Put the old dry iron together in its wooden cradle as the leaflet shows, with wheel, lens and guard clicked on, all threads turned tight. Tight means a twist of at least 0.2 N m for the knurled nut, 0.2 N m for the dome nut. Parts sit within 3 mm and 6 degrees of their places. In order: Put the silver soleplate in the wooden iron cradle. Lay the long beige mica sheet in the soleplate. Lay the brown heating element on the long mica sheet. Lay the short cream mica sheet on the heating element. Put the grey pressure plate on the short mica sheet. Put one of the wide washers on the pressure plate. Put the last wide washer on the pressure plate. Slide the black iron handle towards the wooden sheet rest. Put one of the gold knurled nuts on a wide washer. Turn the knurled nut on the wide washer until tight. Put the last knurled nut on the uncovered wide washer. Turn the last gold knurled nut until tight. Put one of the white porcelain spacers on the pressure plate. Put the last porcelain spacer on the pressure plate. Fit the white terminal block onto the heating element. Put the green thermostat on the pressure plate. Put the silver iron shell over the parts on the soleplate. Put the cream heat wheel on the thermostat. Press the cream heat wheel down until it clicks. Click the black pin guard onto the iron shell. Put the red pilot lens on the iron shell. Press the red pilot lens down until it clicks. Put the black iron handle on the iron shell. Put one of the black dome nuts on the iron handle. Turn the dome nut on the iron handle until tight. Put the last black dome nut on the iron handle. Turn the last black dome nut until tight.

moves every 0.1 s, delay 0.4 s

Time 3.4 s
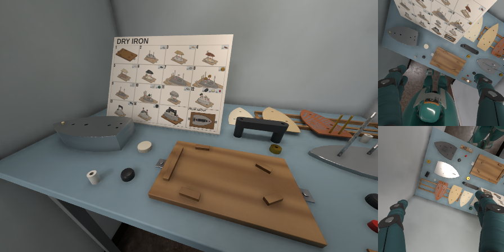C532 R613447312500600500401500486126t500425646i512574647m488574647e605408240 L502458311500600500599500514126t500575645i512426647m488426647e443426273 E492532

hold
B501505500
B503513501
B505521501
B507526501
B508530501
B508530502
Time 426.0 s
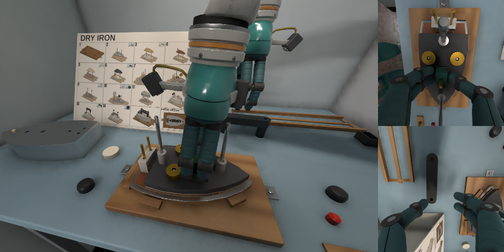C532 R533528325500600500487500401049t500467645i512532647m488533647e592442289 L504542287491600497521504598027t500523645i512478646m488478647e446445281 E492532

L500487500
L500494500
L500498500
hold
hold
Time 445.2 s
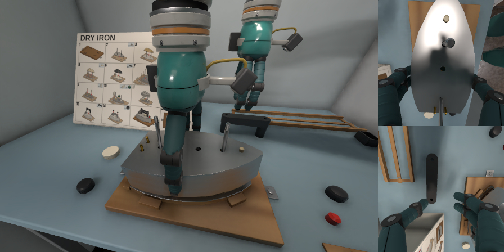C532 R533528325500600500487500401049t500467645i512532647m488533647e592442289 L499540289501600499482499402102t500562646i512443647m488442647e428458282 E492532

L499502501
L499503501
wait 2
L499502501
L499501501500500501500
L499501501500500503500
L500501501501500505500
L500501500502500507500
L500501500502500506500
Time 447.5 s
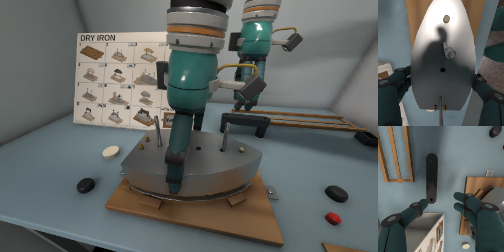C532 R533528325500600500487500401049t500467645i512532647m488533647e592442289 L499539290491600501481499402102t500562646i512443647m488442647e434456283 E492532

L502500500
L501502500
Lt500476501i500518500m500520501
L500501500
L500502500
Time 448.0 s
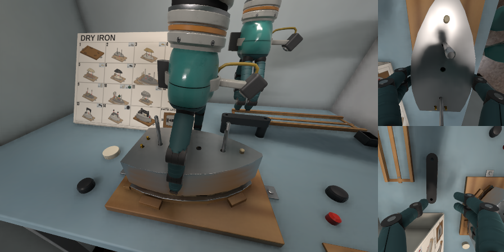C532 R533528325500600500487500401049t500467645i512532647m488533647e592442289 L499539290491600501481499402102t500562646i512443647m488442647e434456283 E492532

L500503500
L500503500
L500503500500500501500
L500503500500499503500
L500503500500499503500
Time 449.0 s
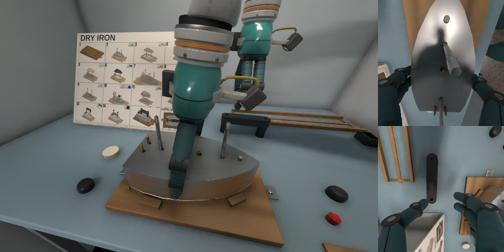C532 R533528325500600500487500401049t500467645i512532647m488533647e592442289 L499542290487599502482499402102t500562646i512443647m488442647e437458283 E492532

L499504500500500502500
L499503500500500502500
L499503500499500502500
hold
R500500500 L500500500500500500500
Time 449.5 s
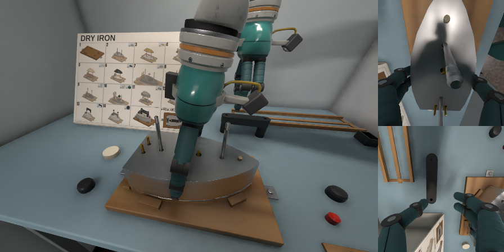C532 R533528325500600500487500401049t500467645i512532647m488533647e592443289 L499543290484599503482500402102t500562645i512444646m488442647e439457283 E492532

hold
hold
hold
hold
Lt500478502i500516501m500518501
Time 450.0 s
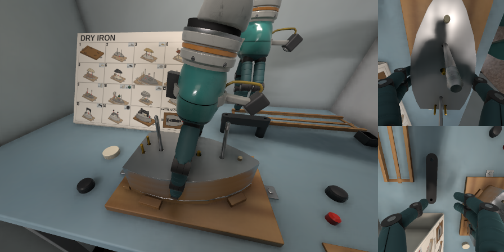C532 R533528325500600500487500401049t500467645i512532647m488533647e592442289 L499543290483599503482500402102t500562645i512444646m488442647e440457283 E492532

Lt500490502i500507501m500508501
Lt500501500i500499500m500499500
Lt500502500i500498500m500498500
Lt500502500i500497500m500497500
Lt500503500i500496500m500496500
Lt500507500i500490500m500491500
Lt500505500m500493500
Lt500502500i500494500
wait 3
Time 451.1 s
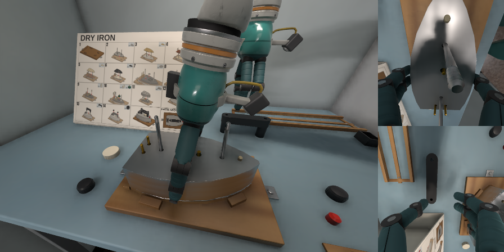C532 R533528325500600500487500401049t500467645i512532647m488533647e592442289 L499543290483599502482499402118t500570645i512435646m488434647e440457283 E492532

hold
L500496500
L500490500500500499500
L499484501499500495500
L498482500498500489500
L498485500498500488500
L499490500499500491500
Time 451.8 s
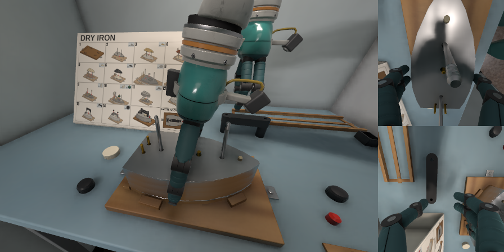C532 R533528325500600500487500401049t500467645i512532647m488533647e592442289 L499541290484599502482499402122t500570645i512431646m488431647e439456283 E492532

L500495500
L500498500
hold
hold
L500493500t500497500i500502500m500501499
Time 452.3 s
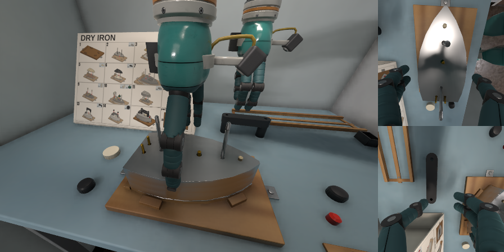C532 R533528325500600500487500401049t500467645i512532647m488533647e592442289 L499534290499600500482500402122t500570645i512431646m488431647e428454281 E492532

L499485501t500489500i500511500m500509499
L495479502t500487500i500513500m500511500
L488479503t500490500i500512500m500512500
L474491508t500494500i500512500m500513500
L462506513t500496500i500513500m500512500
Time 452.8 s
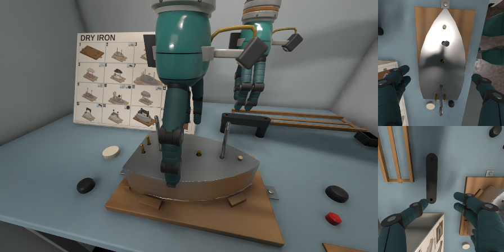C532 R533528325500600500487500401049t500467645i512532647m488533647e592442289 L499530290499600500482500402115t500566645i512435647m488434647e427453281 E492532

L454517515499497500500t500495500i500512500m500512500
L452521516500494500500t500494500i500512500m500512500e464508486
L455521515500488500500t500492500i500512500m500512500
L459519513500482500500t500491500i500511500m500512500
L461518513500479500500t500491500i500505500m500505500
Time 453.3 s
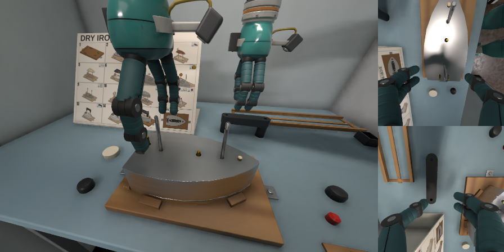C532 R533528325500600500487500401049t500467645i512532647m488533647e592443289 L483529295500600500484500401083t500554645i512454646m488453646e413452276 E492532

L462517513500478500500t500491500i500504500m500505500
L466516511500481500500t500489500m500502500
L471514509500485500500t500496500i500505500m500505500
L479510507501490500500t500485497i500513497m500514497
L487506504501494500500t500497500i500502500m500502500
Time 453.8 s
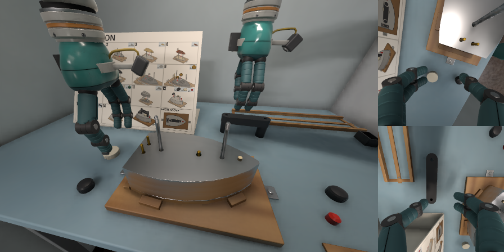C532 R533528325500600500487500401049t500467645i512532647m488533647e592442289 L460539303500600499517499401059t500542645i512466647m488466647e398457269 E492532

L494502502i500496500m500497500
hold
Li500496501
hold
L501501500
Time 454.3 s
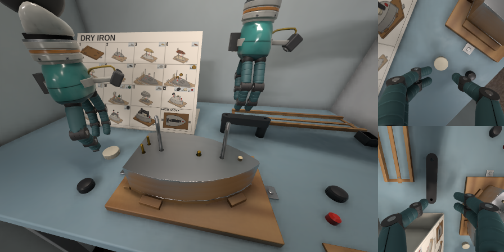C532 R533528325500600500487500401049t500467645i512532647m488533647e592442289 L450544306500600500533500406042t500531645i512472646m488472646e393459265 E492532

L504507501
L506514501
L507519501e509508508
L507521501499500501500
L504517501
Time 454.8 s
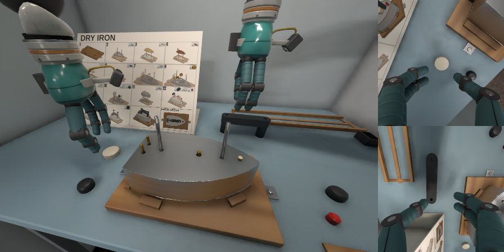C532 R533528325500600500487500401049t500467645i512532647m488533647e592442289 L451545307500600500533500406048t500533645i512468647m488469646e394460266 E492532

L501511500500500500500
L500505500
hold
hold
hold
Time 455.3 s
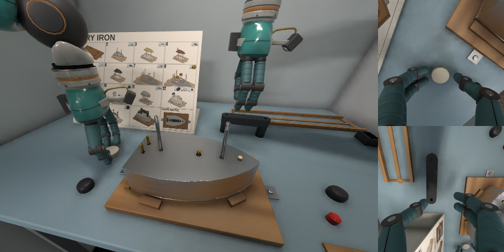C532 R533528325500600500487500401049t500467645i512532647m488533647e592442289 L454554307500600499533499406048t500533645i512468647m488469646e397465269 E492532

Lt500492500i500509500m500508501
Lt500488500i500512500m500511501
Lt500488500i500512500m500512500
L500501500t500497499i500502499m500502499
Lt500493497i500505498m500506498
Lt500487495i500509497m500510497
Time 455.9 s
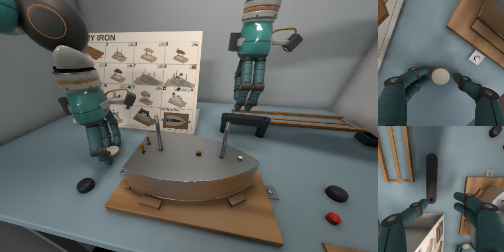C532 R533528325500600500487500401049t500467645i512532647m488533647e592442289 L454554307500600500533500406037t500527646i512473647m488474647e397465269 E492532

L500500500t500485495i500511497m500512497
L500496500i500511497
L500490500
L500479500
L500468500
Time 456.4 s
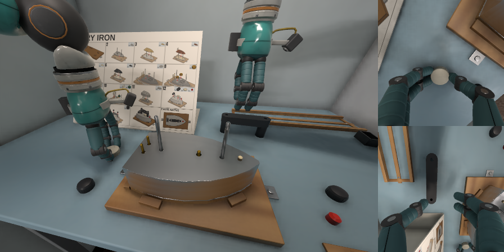C532 R533528325500600500487500401049t500467645i512532647m488533647e592442289 L454554307500600500533500406028t500522645i512478646m488477646e397465269 E492532

L502457499500501500500
L506451498500503500500
L513456496500510500500
L521465493500517501500e511480504
L528475491499520501500e517484509
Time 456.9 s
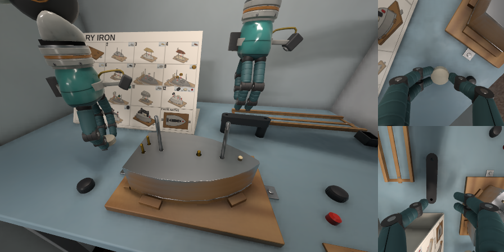C532 R533528325500600500487500401049t500467645i512532647m488533647e592442289 L454540307500600500533500405028t500522645i512478646m488477646e396458267 E492532

L533482490499521501500
L534486489500522501500
L534487489500523501500
L534488489500523501500
L535489489500523500500
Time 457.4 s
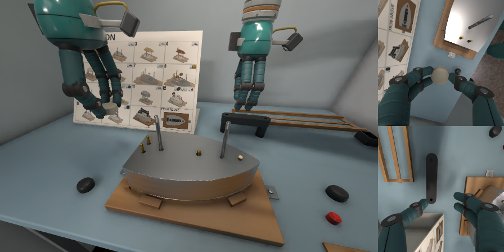C532 R533528325500600500487500401049t500467645i512532647m488533647e592442290 L466522303499600500503500400028t500522645i512478646m488477646e402448270 E492532

L535489488500523500500
L535489488500522501500
L534492489500520501500
L532498490500517500500e527497507
L525510492500512500500
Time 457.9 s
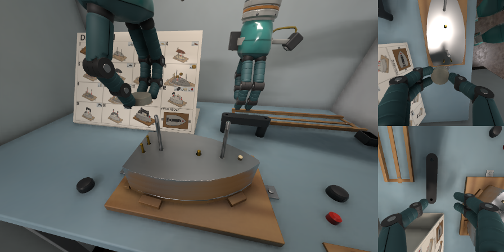C532 R533528325500600500487500401049t500467645i512532647m488533647e592442289 L485516296498600501460500408028t500522645i512478646m488477646e415445276 E492532

L518520494500508500500
L510531496
L504534499
L501527500
L500516500
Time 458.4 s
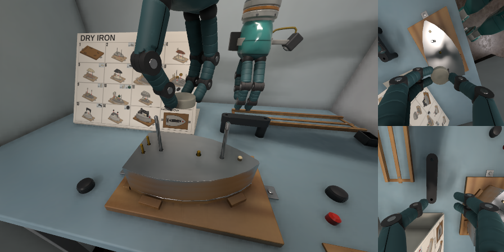C532 R533528325500600500487500401049t500467645i512532647m488533647e592442289 L500519291496600502436499423028t500522645i512478646m488477646e429447280 E492532

R500500500 L500507500
hold
hold
L500500500
L501501499
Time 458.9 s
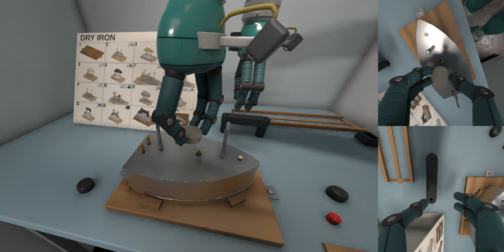C532 R533528325500600500487500401049t500467645i512532647m488533647e592442289 L501530291497600502436499423028t500522645i512478646m488477646e431454282 E492532

L502502497
L503503497500500499500
L503503497
L503503497499500500500
L503503497499500500500
L503503497499500499500
L503503497
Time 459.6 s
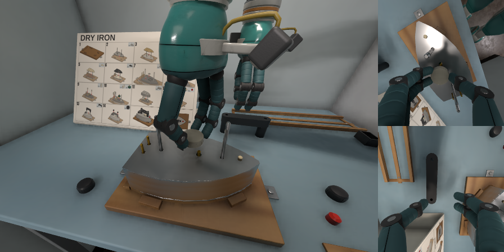C532 R533528325500600500487500401049t500467645i512532647m488533647e592442289 L502531290498600502436500423028t500522645i512478646m488477646e431455282 E492532

L503503497
L503503497
L502503498499500500500
hold
L500502500
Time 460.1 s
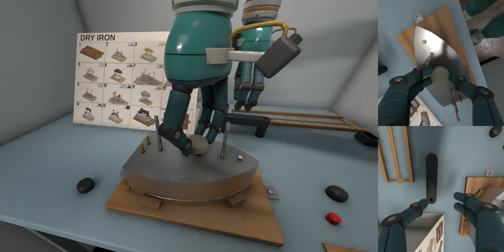C532 R533528325500600500487500401049t500467645i512532647m488533647e592442289 L504533288498600500436499423028t500522645i512478646m488477646e433456282 E492532

L500503500
L500503500
L500503500
L500503500
hold
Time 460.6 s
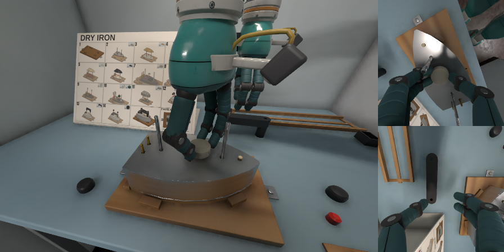C532 R533528325500600500487500401049t500467645i512532647m488533647e592442289 L505534287498600500436499423028t500522645i512478646m488477646e433457283 E492532

L500501500
hold
hold
hold
Lt500493498i500505498m500506498
